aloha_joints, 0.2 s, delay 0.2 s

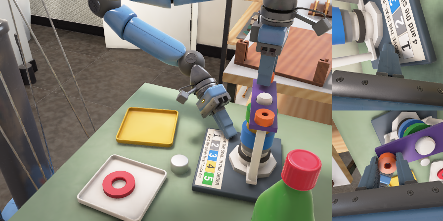R joints -18 53 44 0 -97 -153, 678 -24 1061, 0 0 -100, -16 -99 0, 33. L joints -14 14 58 54 -30 24, 617 -16 876, 61 -58 -54, -39 37 -84, 0. Torso joints 806. Base. Camera 644 -693 1418, -23 78 -58, 96 28 -1
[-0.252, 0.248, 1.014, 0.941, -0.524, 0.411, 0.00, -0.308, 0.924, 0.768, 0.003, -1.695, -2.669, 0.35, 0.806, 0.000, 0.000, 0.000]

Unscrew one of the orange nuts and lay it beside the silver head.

[-0.256, 0.267, 0.964, 0.937, -0.513, 0.405, 0.00, -0.307, 0.936, 0.740, 0.002, -1.679, -2.924, 0.00, 0.805, 0.000, 0.000, 0.000]
